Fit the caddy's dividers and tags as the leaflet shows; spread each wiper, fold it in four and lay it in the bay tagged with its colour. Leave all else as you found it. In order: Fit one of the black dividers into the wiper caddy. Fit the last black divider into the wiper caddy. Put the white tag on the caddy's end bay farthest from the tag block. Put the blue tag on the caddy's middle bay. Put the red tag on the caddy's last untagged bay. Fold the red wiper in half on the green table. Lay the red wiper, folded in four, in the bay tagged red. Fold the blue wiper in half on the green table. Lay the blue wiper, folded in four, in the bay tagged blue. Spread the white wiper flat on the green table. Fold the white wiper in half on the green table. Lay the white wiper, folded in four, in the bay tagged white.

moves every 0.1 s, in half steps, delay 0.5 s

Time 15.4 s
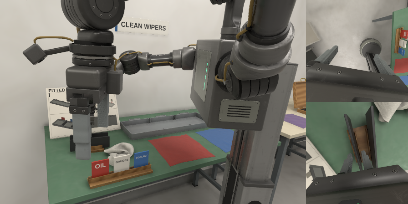C516 R419630510500600500533500406028e469531531 L472543335500600500503500600110e530454315

hold
R500498500
R500484500
R501464502
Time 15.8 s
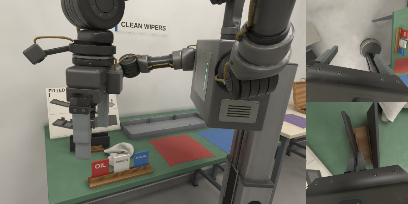C516 R420634510500600500533500406006e470534529 L472543335500600500503500600110e530454315

R505440504
R516426508500504500500
R539430526500512500500
R567446545500518500500
R592470562500526500500
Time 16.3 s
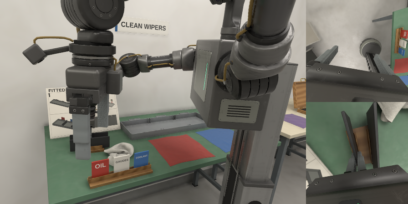C516 R420632510500600500533500406006e470533530 L472543335500600500503500600110e530454315

R608488570499530498500
R614500575499532498500
R616502574499532498500
R613502574500532497500
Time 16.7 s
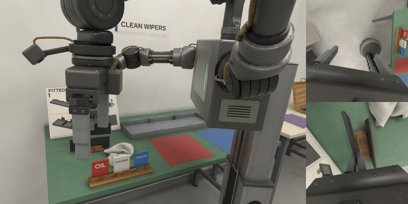C516 R425619513500600500528500404005e471524539 L472543335500600500503500600110e530454315

R614500575500534497500
R612502577500534500500
R614502578500532500500
R612502579499532498500
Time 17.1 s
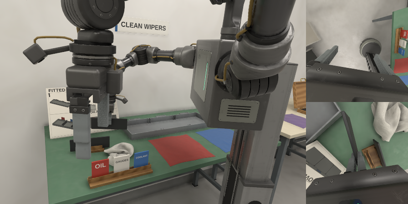C516 R446616527499600500508500400005e483521564 L472543335500600500503500600110e530454315

R610500581499532498500
R609502582502532499500
R608502580502532499500
R607500583500534500500
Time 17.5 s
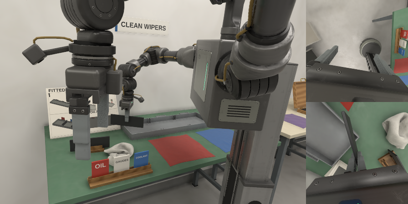C516 R469617542499600500485500401005e500522583 L472543335500600500503500600110e530454315

R605500584500532500500
R605502584500532500500
R607502586500532497500
R604500585500532500500e649492498 Le498500501
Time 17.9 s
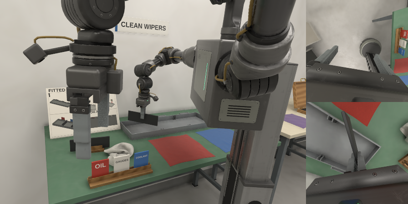C516 R492617558500600500463500407005e525523598 L472543335500600500503500600110e530454315

R604500585500532500500e651494487
R603502581500532500500e640494478
R602502582502532499500e619492470
R598506580502530499500
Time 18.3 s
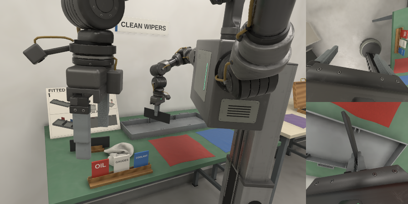C516 R514617574500600500442500418005e555521605 L472543335500600500503500600110e530454315

R592510572500528500500
R585514567500526500500
R578514560502524499500e555498477
R561514547502520499500
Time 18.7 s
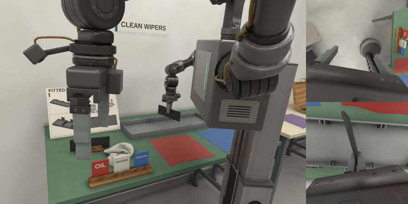C516 R535618591500600500425500433005e585519602 L472543335500600500503500600110e530454315

R543512533500514500500
R522506516
R506500505502502499500
hold
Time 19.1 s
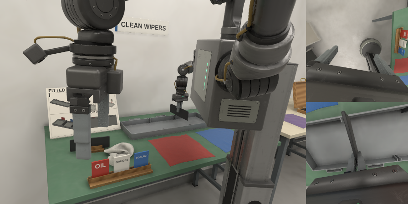C516 R554620606500600500414500449005e603517596 L472543335500600500503500600110e530454315

hold
hold
R498504487494498499500
R494508475490498497500
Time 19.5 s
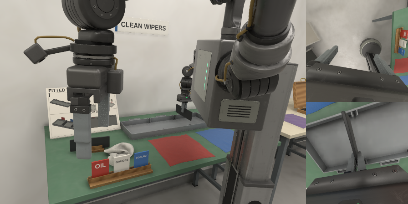C516 R562622611500600500410500457005e608517593 L472543335500600500503500600110e530454315

R492510471489498495500
R492508476489498495500
R495514486
R498520497
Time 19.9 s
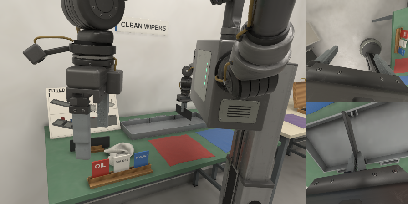C516 R562622611500600500410500457005e608517593 L472543335500600500503500600110e530454315

R496516505
R495510511e492512503
R496508508503502500500
R500510503508502504500
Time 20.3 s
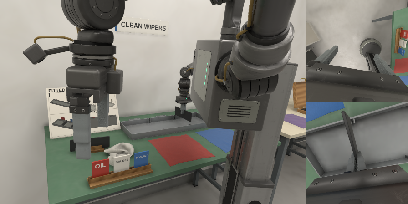C516 R560624606503600493411500455005e604518595 L472543335500600500503500600110e530454315

R501514502512502506500
R501520502511500505500
R501524502507500503500
R501528502
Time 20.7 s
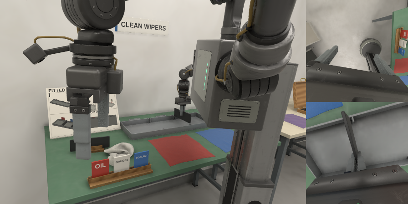C516 R559627607503600492411499455006e602519596 L472543335500600500503500600110e530454315

R503526500
R504522499
R504516499502500499500
R503510500502500499520
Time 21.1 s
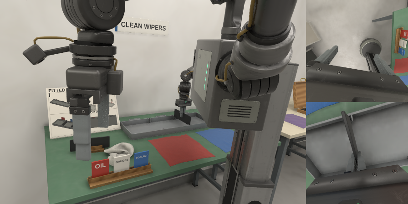C516 R559630606500600499411499455006e605521595 L472543335500600500503500600110e530454315

R503506500
hold
hold
hold
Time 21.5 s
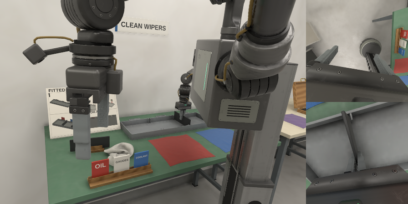C516 R559635606499600499411499455006e604523595 L472543335500600500503500600110e530454315

hold
hold
hold
R500484500
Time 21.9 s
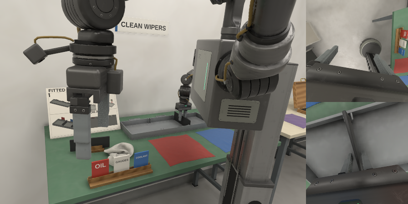C516 R560636606500600500411499455026e603524595 L472543335500600500503500600110e530454315

R500466500
R494440495500498500500e523476491
R485424486500496500503
R462430468500490500500
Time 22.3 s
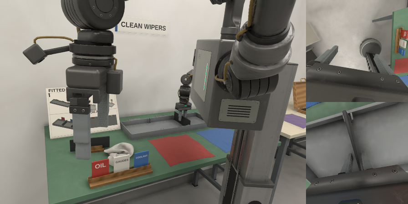C516 R560636606500600500411500455026e603524595 L472543335500600500503500600110e530454315

R436448450500482500500
R412472433500474500500
R400490424500470500500e408510537
R393500417500468500500e388518539
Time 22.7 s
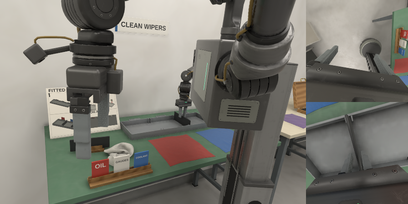C516 R559627606499600500411499454026e605521594 L472543335500600500503500600110e530454315

R395500416500470500500e369518534
R397500416500470500500
R397500416500470500500
R396498418499468498500
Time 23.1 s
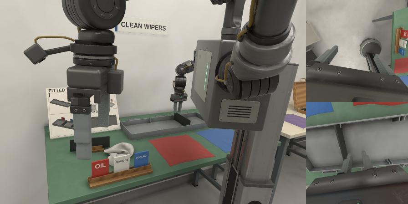C516 R545618595499600500418499442029e600517597 L472543335500600500503500600110e530454315

R396500418499468498500
R396500418500470500500
R397500416498470501500e354502465
R397500416498470501500e356496451
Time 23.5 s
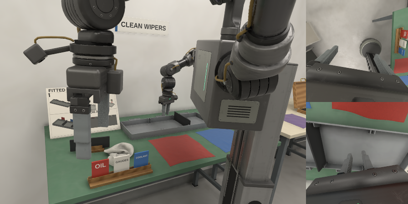C516 R524618578499600500433500426029e574520604 L472543335500600500503500600110e530454315

R397498419500470500500e365498443
R396500418500470500500e374502436
R395500416500468500500
R395498416501468502500
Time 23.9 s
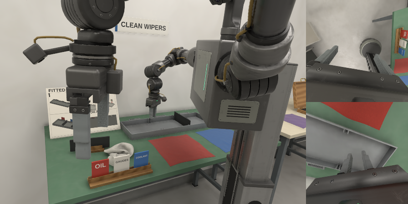C516 R502618562500600500450500413029e542522603 L472543335500600500503500600110e530454315

R396498418500468503500
R398500418498470501500
R398500418500470500500
R396500418500470500500
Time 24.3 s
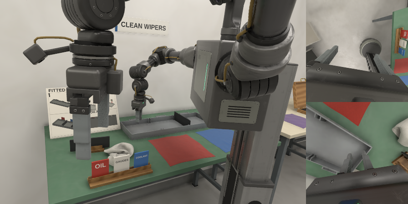C516 R481619545500600500470500405029e514522593 L472543335500600500503500600110e530454315

R396500418500470500500
R398500418500470500500e435496387
R398500418500470503500e440494380
R400500420500470503500
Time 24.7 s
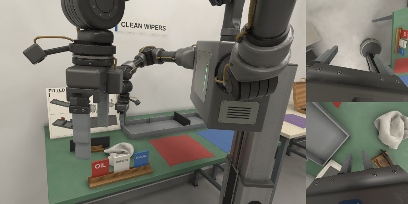C516 R459618529500600500492500400029e493523576 L472543335500600500503500600110e530455316

R402500423500470503500
R421498439501476502500
R445500458501484502500
R474500482
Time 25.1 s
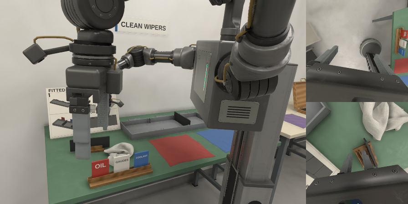C516 R437618512501600500514500401029e477523554 L472543335500600500503500600110e530454316

R490500497
hold
hold
R500500500
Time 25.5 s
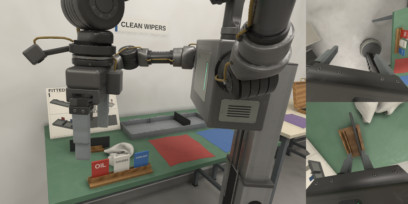C516 R419618498500600500532500405029e468523528 L472543335500600500503500600110e530454315

R510508500
R527524503
R536544506
R534562505
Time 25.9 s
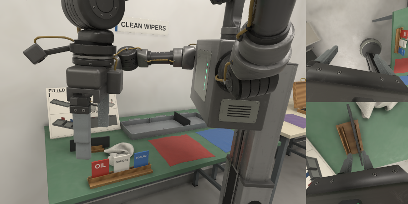C516 R417618497500600500534500406029e467524522 L472543335500600500503500600110e530454315

R524564505
R510552500
R503532500500500500471
R502516499
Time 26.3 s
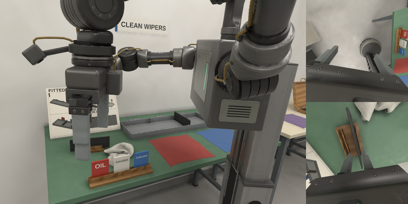C516 R420621497500600500534500406029e468525525 L472543335500600500503500600110e530454315

hold
hold
hold
hold
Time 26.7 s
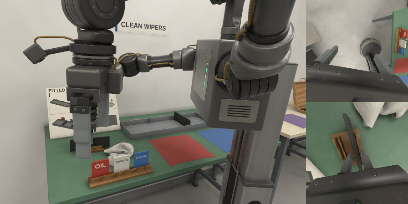C516 R424633498500600500533500406029e469532527 L472543335500600500503500600110e530454315

R499490498
R499474498
R502450503500502500500
R509430509500504500500
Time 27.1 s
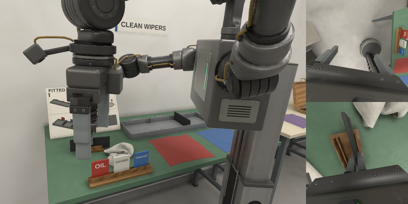C516 R424634498500600500533500406006e469534527 L472543335500600500503500600110e530454315

R525426524500512500500
R550438545499522498500
R575462569499534498500
R592482586500542500500
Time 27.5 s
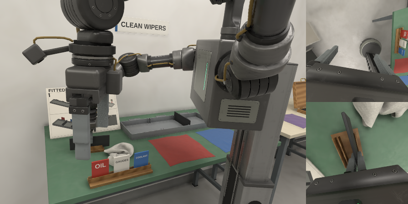C516 R424631497500600500533500406006e469532527 L472543335500600500503500600110e530454315

R601496595500544500500e555496620
R604502595499546498500
R605502594500546497500
R604502592500546497500
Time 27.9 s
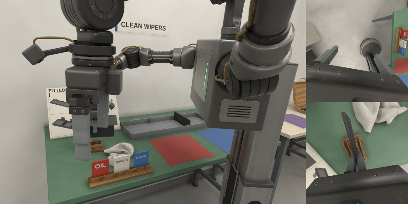C516 R431618504499600500522500403005e471523539 L472543335500600501503499600110e530454315

R602502596500546497500
R599502599499546498500
R597502603500546500500
R595502604500546500500
